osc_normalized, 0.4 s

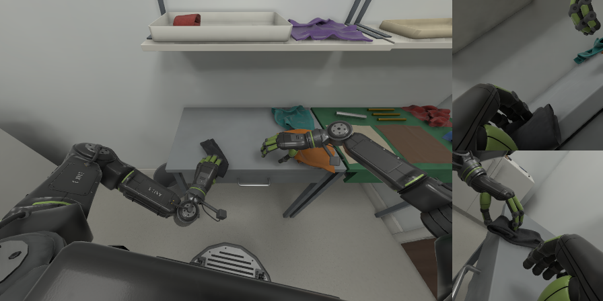R 484 -104 831, 0 37 -93, 0 93 37, 62, tips 15 8 124, 21 85 126, 4 85 125, -13 86 121, -28 88 109. L 428 109 775, 71 -10 -70, -69 11 -72, 48, tips 15 -16 124, 21 -79 125, 4 -79 126, -13 -78 122, -28 -80 110. Base. Head 10 50. Camera 98 13 1301, 63 11 -77, 17 -98 0

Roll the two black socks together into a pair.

[0.000, 0.000, 0.000, 0.000, 0.000, 0.000, -0.29, 0.000, 0.000, 0.000, 0.000, 0.000, 0.000, 0.000, 0.000, 0.000, 0.000, 0.000, 0.000, 0.000, 0.000, 0.000, 0.018, -0.002, 0.020, -0.005, -0.010, 0.000, 0.17, 0.000, -0.016, 0.000, 0.000, 0.021, 0.000, 0.000, 0.026, 0.000, 0.000, 0.029, 0.000, 0.000, 0.027, 0.000, 0.000, 0.000, 0.000, 0.000, 0.000]
